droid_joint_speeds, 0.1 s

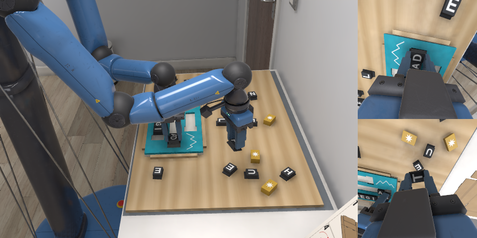R joints -5 22 88 3 -107 -18, 568 -166 917, 4 5 -100, 41 -91 -3, 33. L joints -41 2 101 3 -95 -50, 376 -52 847, 7 -12 -99, -100 1 -8, 33. Torso joints 728. Base. Camera 443 -947 1590, -4 80 -60, 100 1 -6

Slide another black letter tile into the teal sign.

[0.00, 0.00, 0.00, 0.00, 0.00, 0.00, 0.73, 0.03, -0.03, -0.15, -0.01, 0.18, 0.05, 0.74, 0.000, 0.000, 0.000, 0.00]
